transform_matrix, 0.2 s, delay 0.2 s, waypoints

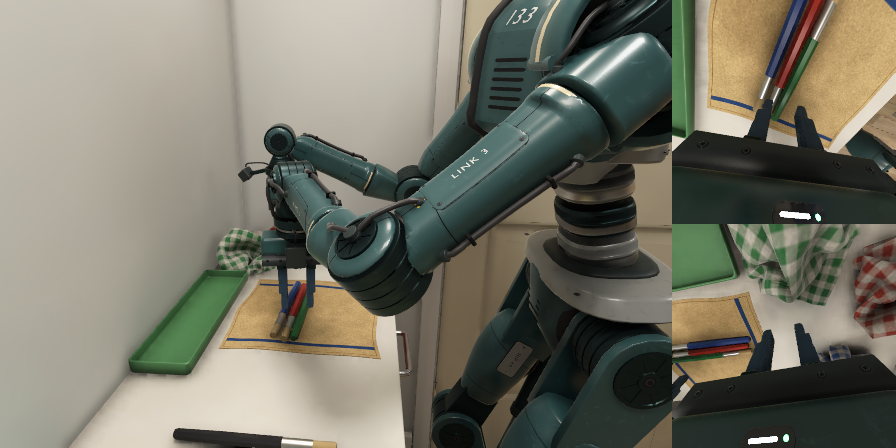R 501 -222 867, -1 0 -100, 9 -100 0, 30. L 427 15 836, 0 1 -100, -98 -20 0, 32. Base. Camera 278 697 1208, 11 -94 -32, -99 -12 0
right matrix: 0.996 0.086 -0.013 0.501 0.086 -0.996 -0.004 -0.222 -0.013 0.003 -1.000 0.867; gripper: 0.030
left matrix: 0.200 -0.980 0.003 0.427 -0.980 -0.200 0.008 0.015 -0.007 -0.004 -1.000 0.836; gripper: 0.032
base: 0.000 0.000 0.000

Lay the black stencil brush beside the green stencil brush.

right matrix: 0.996 0.086 -0.013 0.500 0.086 -0.996 -0.004 -0.222 -0.013 0.003 -1.000 0.867
left matrix: 0.553 -0.833 0.001 0.428 -0.833 -0.553 0.006 0.092 -0.005 -0.005 -1.000 0.838
